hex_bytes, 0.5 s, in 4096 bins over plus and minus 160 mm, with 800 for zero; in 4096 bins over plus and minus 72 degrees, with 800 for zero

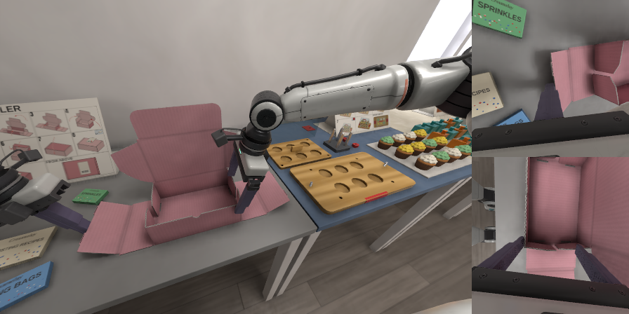R -2 359 320, -23 97 9, -19 -14 97, 121. L -391 397 221, 30 95 9, 91 -32 28, 0. Base. Camera 439, 0 60 80, 100 0 0

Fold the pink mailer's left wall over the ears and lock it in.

8008008008008008001007FEBA95B96657FB801FFD800800800
